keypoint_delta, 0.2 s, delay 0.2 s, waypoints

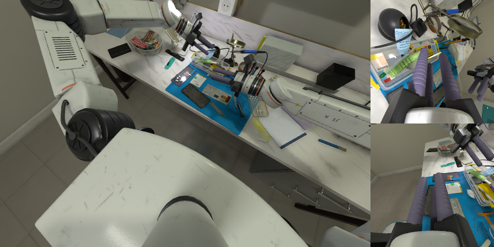R 117 398 389, -82 20 54, 36 -56 75, 22. L 125 447 612, 84 52 -16, 43 -81 -40, 28. Camera 566, 0 92 39, 100 0 0

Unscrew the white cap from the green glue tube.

R499502501501498500502498500 L510537498500499499500499500
